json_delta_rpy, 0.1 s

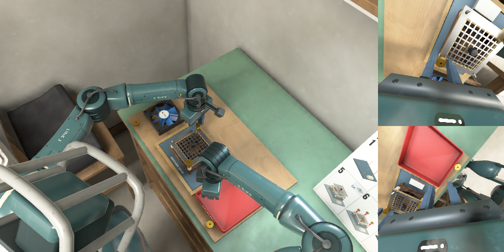R 363 -128 955, 0 1 -100, -93 -36 0, 32. L 566 39 910, 0 0 -100, -98 21 -1, 29. Base. Camera 39 -272 1854, 45 30 -84, 51 -86 -3

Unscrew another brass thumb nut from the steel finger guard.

{"left": {"rotation": {"roll": 0.3, "pitch": -0.1, "yaw": -13.0}}}
